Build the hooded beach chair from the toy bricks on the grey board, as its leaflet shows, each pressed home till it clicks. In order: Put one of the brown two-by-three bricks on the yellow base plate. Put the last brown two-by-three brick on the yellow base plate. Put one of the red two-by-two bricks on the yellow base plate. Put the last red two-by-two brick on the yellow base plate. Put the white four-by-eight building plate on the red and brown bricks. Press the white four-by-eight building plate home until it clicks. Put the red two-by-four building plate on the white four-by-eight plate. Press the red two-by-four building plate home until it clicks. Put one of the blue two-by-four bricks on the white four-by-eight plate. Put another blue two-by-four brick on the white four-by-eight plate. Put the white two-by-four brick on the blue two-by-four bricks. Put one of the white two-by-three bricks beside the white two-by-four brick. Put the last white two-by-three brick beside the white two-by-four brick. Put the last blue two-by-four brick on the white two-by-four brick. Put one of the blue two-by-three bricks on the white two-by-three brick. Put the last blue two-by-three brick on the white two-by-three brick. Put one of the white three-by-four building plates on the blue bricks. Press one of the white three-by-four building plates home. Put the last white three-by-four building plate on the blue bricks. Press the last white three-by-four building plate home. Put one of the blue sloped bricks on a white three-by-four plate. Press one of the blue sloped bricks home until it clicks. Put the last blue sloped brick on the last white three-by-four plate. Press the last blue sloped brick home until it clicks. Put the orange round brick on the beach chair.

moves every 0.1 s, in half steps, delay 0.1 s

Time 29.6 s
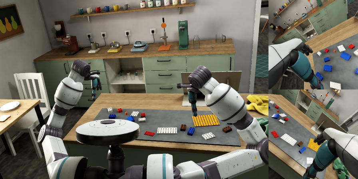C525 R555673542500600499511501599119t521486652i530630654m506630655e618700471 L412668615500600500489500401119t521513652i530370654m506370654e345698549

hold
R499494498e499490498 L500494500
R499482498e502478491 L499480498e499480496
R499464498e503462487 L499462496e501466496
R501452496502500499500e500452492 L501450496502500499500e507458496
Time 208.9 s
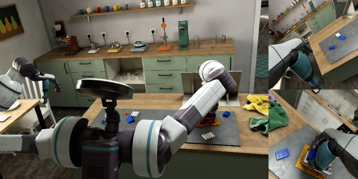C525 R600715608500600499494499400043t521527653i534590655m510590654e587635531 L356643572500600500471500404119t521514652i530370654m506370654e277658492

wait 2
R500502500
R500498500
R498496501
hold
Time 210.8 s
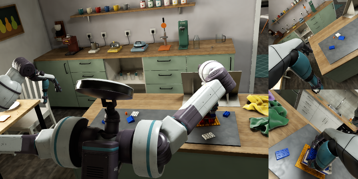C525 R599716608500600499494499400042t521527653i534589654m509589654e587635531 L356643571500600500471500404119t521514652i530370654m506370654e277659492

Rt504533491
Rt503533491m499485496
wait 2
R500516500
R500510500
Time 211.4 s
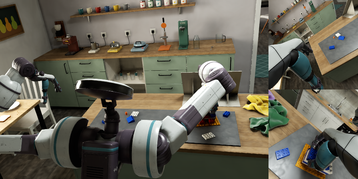C525 R599716608500600499494499400041t521527653i534589654m509589654e587635531 L356643571500600500471500404119t521514652i530370654m506370654e277659492

R500506500
R500502500t502525494i499488498m499489497
Rt501508498i500496499m500496499
R498502501t500499500i500500499m500500499
Ri500501500m500501500
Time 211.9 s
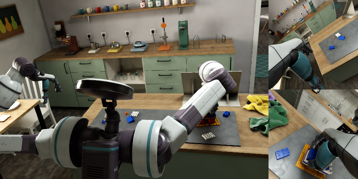C525 R599716608500600499494499400043t521526653i534589654m509590654e587635531 L356643571500600500471500404119t521514652i530370654m506370654e277659492

hold
Rt500499500i500501500m500501500
Rt500498500i500502500m500502500
Rt500496500i500504500m500504500
Rt500497500
Ri500501500m500501500
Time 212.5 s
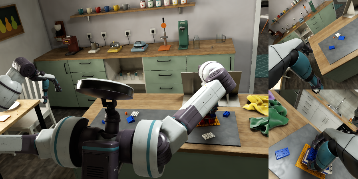C525 R599717609500600499494499400053t521522653i534595654m509595654e587635531 L356643572500600500471500404119t521514652i530370654m506370654e277659492

R502498499
R502492499
R500484500i500501500
R500478500500496500500
R500474500500492500500m500501500
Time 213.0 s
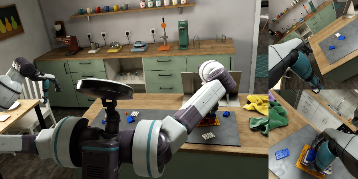C525 R599714608500600499494499400053t521521653i534595654m509594654e587634530 L356643572500600500471500404119t521514652i530370654m506370654e277659492

R502474499500482500500e494476496
R504474500499472498500t500498500i500502500m500502500
R509472501499460498500t500497500m500502500
R515474500500452500500
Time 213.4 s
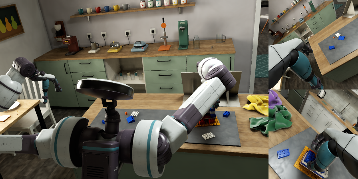C525 R600708609500600498511498401055t521520653i534596654m509596654e586629529 L356643572500600500472500404119t521514652i530370654m506370654e277659492

R523480499502446499500
R530488501502444499500
R532496500499442498500
R530502499501442497500e530500457
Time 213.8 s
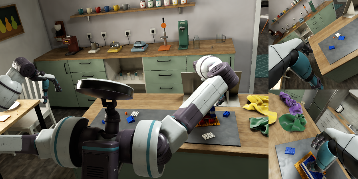C525 R606704609500600499550499414058t521519653i534597654m509597654e589625522 L356643571500600500471500404119t521514652i530370654m506370654e277659492

R528504499502442499500e538510450
R530506499502442499500e545526445
R528508499502442499500e542526444
R528510499502442499500e543530437
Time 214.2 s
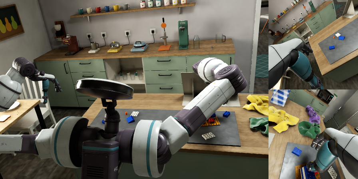C525 R612705609500600499583499444058t521519653i534597654m509597654e598629511 L356643572500600500471500404119t521514652i530370654m506370654e277659492

R526510500502440499500e542534440
R525512498502442499500e545544430
R525514498502442499500e540544434
R527518498503442501500e538548430
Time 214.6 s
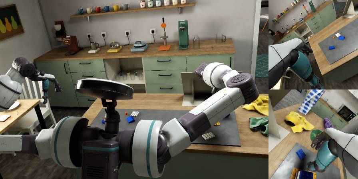C525 R617707609501600499599499485058t521519653i534597654m509597654e606637498 L356643572500600500471500404119t521514652i530370654m506370654e277659492

R525520498503442501500e535548432
R523522497503442501500e528538432
R519528499503442501500e523530434
R517530500503442501500e520530438
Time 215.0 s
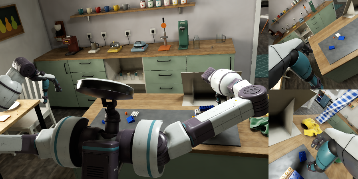C525 R622712609501600498596500529058t521519653i534597654m509597654e612645485 L356643571500600500471500404119t521514652i530370654m506370654e277659492

R513530499503446501500e517528441
R510532498503452501500e513528453
R508530499503458501500e510522461
R504528498503466503500e507514469
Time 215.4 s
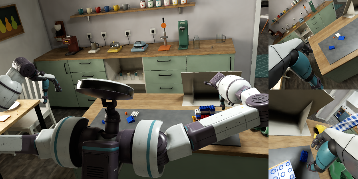C525 R625718609501600499577500564058t521519653i534597654m509597654e615650476 L356643571500600500471500404119t521514652i530370654m506370654e277659492

R502524499503478503500e504510479
R502522499501488502500e503510490
Re502510495
hold
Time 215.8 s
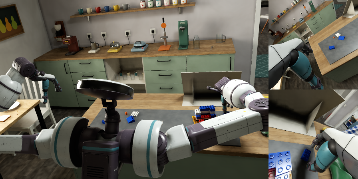C525 R625723609500600499566500575058t521519653i534597654m509597654e616652474 L356643571500600500471500404119t521514652i530370654m506370654e277659492

hold
hold
R501516513
R502532525
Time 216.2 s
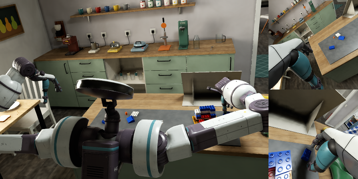C525 R625723609500600500566500575058t521518653i534597654m509597654e616653475 L356643571500600500471500404119t521514652i530370654m506370654e277658492

R500536522500502500500
R500530511
R501524502502500499500
R499522498
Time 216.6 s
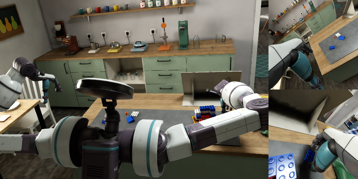C525 R625730613500600500567500574058t521518653i534597654m509597654e615654479 L356643572500600500471500404119t521514652i530370654m506370654e277658492

R499516498
R500512500t500503500i500499500m500499500e499496503
Rt500506500i500495500m500496500
Rt500509500i500492500m500492500
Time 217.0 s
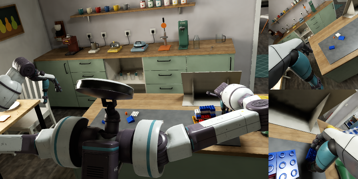C525 R625734612500600500567500574056t521520653i534596654m509597654e615654479 L356643572500600500471500404119t521514652i530370654m506370654e277659492

Rt500510500i500490500m500490500
R500500500t500501500i499500500m500500501
Rt501505499i499500500m500500499
Rt501511498i499497500m499498499
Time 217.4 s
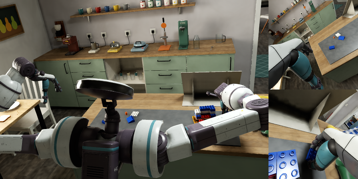C525 R625734613500600500567500574046t521525653i534591654m509591655e615654479 L356643571500600500471500404119t521514652i530370654m506370654e277659492

Rt501512498i500494499m499495498
R500498500t501513498i500492499m500493499
R500488500
R500474500m500493499
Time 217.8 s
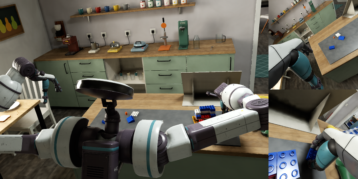C525 R625733613500600500567500574043t521527653i534590655m509591654e615654479 L356643572500600500471500404119t521514652i530370654m506370654e277659492

R499454498
R496438500
R489422500500496500500
R480414499500490500500e498474486
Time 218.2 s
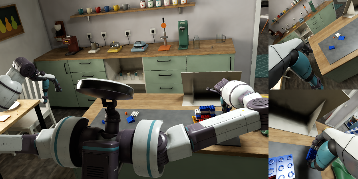C525 R625723612500600500567499575043t522527653i534590655m509590654e615651477 L356643572500600500471500404119t521514652i530370654m506370654e277659492

R458408498500480500500e498470484
R433416495498468501500
R409444494498462501500
R394472494500458500500
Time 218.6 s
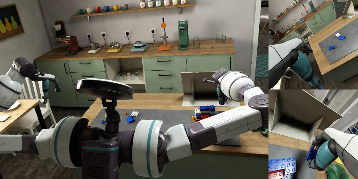C525 R614704612500600501552499586043t522527653i534590655m509590654e615647473 L356643571500600500471500404119t521514652i530370654m506370654e277659492

R386488495500456500500e499496498
R386494495498458501500e498492505
R393498496498462501500e497494510
R405506495499468503500e498500512
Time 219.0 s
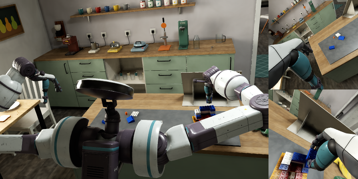C525 R589701610501600500523499597043t522527653i534590655m509590654e615646473 L356643572500600500471500404119t521514652i530370654m506370654e277659492

R428520497499476503500e499500509
R450532499499484503500
R473536498499490503500
R491530499501494502500
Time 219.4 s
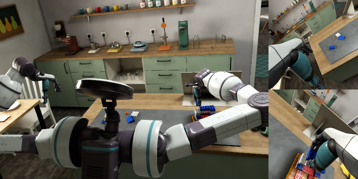C525 R575706609501600500507500600043t522527653i534590655m509590654e615646476 L356643571500600500471500404119t521514652i530370654m506370654e277659492

R498516501
hold
hold
R502502499
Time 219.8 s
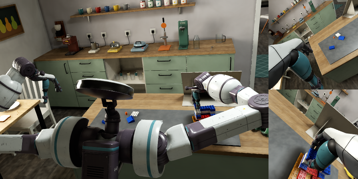C525 R574709609500600500505500600043t522527653i534590655m509590654e615647475 L356643572500600500471500404119t521514652i530370654m506370654e277659492

R504506498501502502500
R504512498
R502514499
R500516500
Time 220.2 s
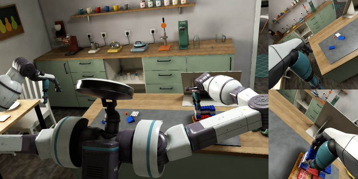C525 R575711609499600501506499600043t522527653i534590655m509590654e615648475 L356643572500600500471500404119t521514652i530370654m506370654e277659492

R500516500
R502516499
R502516499
R502512499
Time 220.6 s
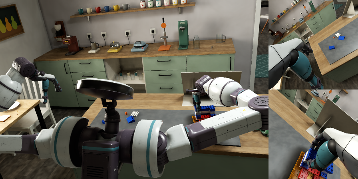C525 R575714609499600501506499600043t522527653i534590655m509590654e615649475 L356643572500600500471500404119t521514652i530370654m506370654e277659492

R503508501
R501508502
R500510500
hold
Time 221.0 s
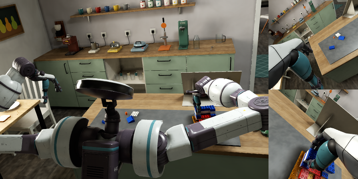C525 R575716609500600501506499600043t521527653i534590655m509590654e615650475 L356643571500600500471500404119t521514652i530370654m506370654e277658492

hold
R500512500t501521496i499489498m499490497
R500518500t502531491i498484496m499485495
R500524500
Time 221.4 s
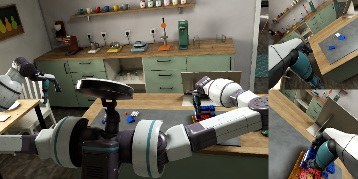C525 R575716609500600501506499600042t521527653i534589654m509590654e615650475 L356643571500600500471500404119t521514652i530370654m506370654e277658492

R502528499t503533491i498483496m499484495
R502526499t503532491
Rt504533491
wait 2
R502516499
R502510499
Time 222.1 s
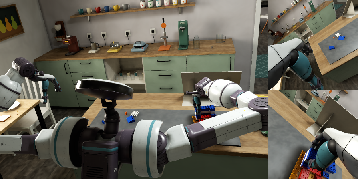C525 R575717609500600501506499600041t520528653i533589654m508590654e615651475 L356643571500600500471500404119t521514652i530370654m506370654e277659492

R502506499e499492498
R502502499t503525494i499488498m500488497
Rt501509498i500496499m500496499
Rt500499500i500500499m499500500
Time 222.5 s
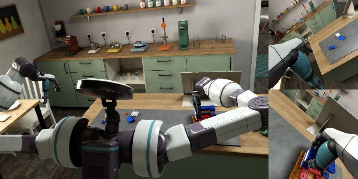C525 R575716609499600501506499600042t520527653i533589654m509590654e615650475 L356643572500600500472500404119t521514652i530370654m506370654e277659492

Ri500501500m500501500
hold
Rt500499500i500501500m500501500
Rt500497500i500502500m500502500
Rt500496500i499504500m500504500
hold
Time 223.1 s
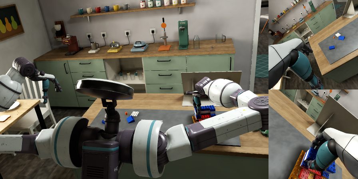C525 R576717609499600501506499600049t520524653i534593654m509593654e615650475 L356643572500600500471500404119t521514652i530370654m506370654e277659492

Rt500498500i500501500m500501500
R500498500t501499500
R500492500
R500484500
R500480500
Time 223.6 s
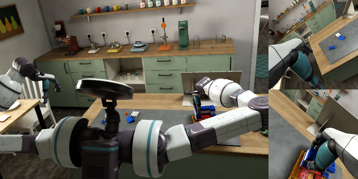C525 R576716609499600501506499600053t521521653i533595654m509595654e615649475 L356643572500600500471500404119t521514652i530370654m506370654e277659492

R498478501
R498474501
R500470500
R502470499
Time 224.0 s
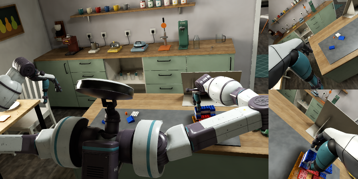C525 R575711609499600501506499600053t521521653i533595654m509595654e615649475 L356643572500600500471500404119t521514652i530370654m506370654e277659492

R500472500
R500484500
R500496500
hold
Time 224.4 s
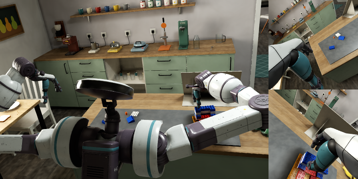C525 R575706609499600501506499600053t521521653i533595654m509595654e615647474 L356643572500600500471500404119t521514652i530370654m506370654e277659492

hold
Rt500499501i500502501m500499500
Rt500491502i498511502m499489496
Rt500480502i494520502m498470476
Rt501475500i491527499m499462451
Rt500475497i492522497m501476453
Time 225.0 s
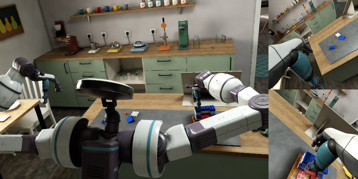C525 R575706609499600501506499600062t521511655i531607657m507579646e615647474 L356643572500600500471500404119t521514652i530370654m506370654e277659492

Ri494512496m501492468
Ri497505498m501499487
Rm501499494
hold
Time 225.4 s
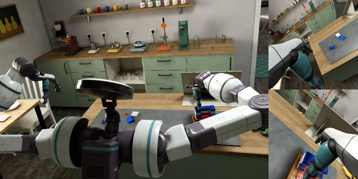C525 R575706609499600501506499600085t521487652i522629653m508555595e615647474 L356643572500600500471500404119t521514652i530370654m506370654e277659492

Rm500500498
R500494500t501508501i500497501
R500482500500502500500t501511502i500494502
R500474496502510499500t500513501i499491502
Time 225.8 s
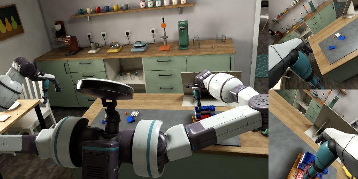C525 R575704609499600501506499600077t522494653i522627654m508555593e615647474 L356643572500600500471500404119t521514652i530370654m506370654e277659492

R499472487500522500500t500511500i500489501e498484494
R499478477500534500500t500510500i500489500e499490492
R500490468499542498500t500510500i500491500e503512492
R501504461500548500500t500509498i500491500e503510490
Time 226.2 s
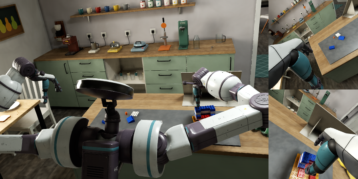C525 R576700605500600501530499596056t522507654i522612655m508555593e615647472 L356643571500600500471500404119t521514652i530370654m506370654e277659492

R500510459498552501500t501510492i500490497e500502500
R499512460498556501500t502511484i500491492e497496510
R498516464497558499500t502509483i501491488e497490519
R499516466497556499500t501504490i503492485e494486526
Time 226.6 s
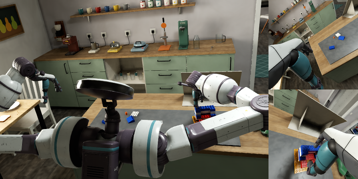C525 R576702596500600501566499575034t524522639i522598647m508555593e615647473 L356643571500600500471500404119t521514652i530370654m506370654e277659492

R498518468497556499500t500502495i501496492
R500518468497556499500
R500518468497556499500t500503498i499499502m500500499
R499518470497558499500t500500499i500499497m500499500
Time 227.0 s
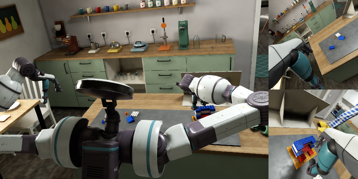C525 R576706589500600502591499542030t524525634i524594639m508555593e614645479 L356643572500600500471500404119t521514652i530370654m506370654e277659492

R499520470496558500500t500500502i500499499e488480544
R499520470496556502500t500502501i500496498m500500498e484472541
R499516470496556502500t500499500i500500498m500501500
R501516470496558500500t500501500i500499500
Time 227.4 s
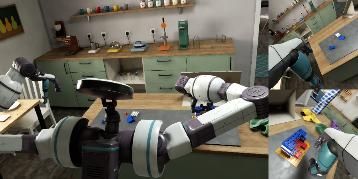C525 R576709582500600502600500500027t524526634i524591637m508554591e612641486 L356643572500600500471500404119t521514652i530370654m506370654e277658492

R501520470497558499500t500502499i500498499m500500498
R501520470498556501500t500499499i500501499m500500501e492500527
R501520470496556502500e490488523
R499520470496556502500m500500502e489482522
